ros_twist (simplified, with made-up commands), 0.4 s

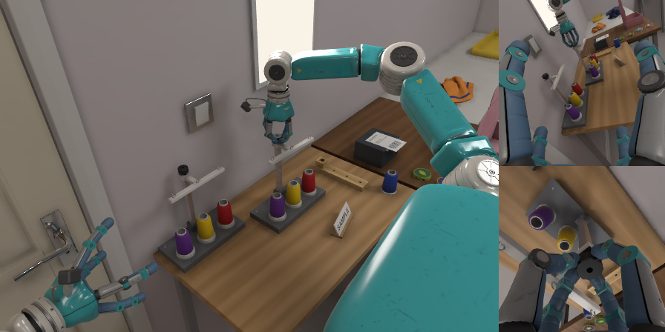R 555 -337 232, 2 0 -100, -11 -99 0, 17, tips 0 -12 120, 22 0 123, 0 19 122, -9 0 121. L 462 245 325, 5 -99 -11, -94 -9 33, 126, tips 0 73 123, 73 0 123, 0 -73 123, -73 0 123. Base. Camera 5 450 821, 53 -62 -58, -79 -61 -5

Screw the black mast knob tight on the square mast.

right_twist: {linear: {x: 0.001, y: 0.001, z: 0.000}, angular: {x: -0.01, y: 0.00, z: 0.06}}
right_gripper: {position: 0.007}
right_thumb: {thumb_x: 0.000, thumb_y: -0.063, thumb_z: 0.048}
right_index: {index_x: 0.115, index_y: 0.000, index_z: 0.096}
right_middle: {middle_x: 0.000, middle_y: 0.108, middle_z: 0.092}
right_ring: {ring_x: -0.089, ring_y: 0.000, ring_z: 0.085}
left_twist: {linear: {x: 0.000, y: 0.000, z: 0.000}, angular: {x: 0.00, y: 0.00, z: 0.00}}
left_gripper: {position: 0.126}
left_thumb: {thumb_x: 0.000, thumb_y: 0.000, thumb_z: 0.000}
left_index: {index_x: 0.000, index_y: 0.000, index_z: 0.000}
left_middle: {middle_x: 0.000, middle_y: 0.000, middle_z: 0.000}
left_ring: {ring_x: 0.000, ring_y: 0.000, ring_z: 0.000}
cmd_vel: {linear: {x: 0.000, y: 0.000}, angular: {z: 0.000}}
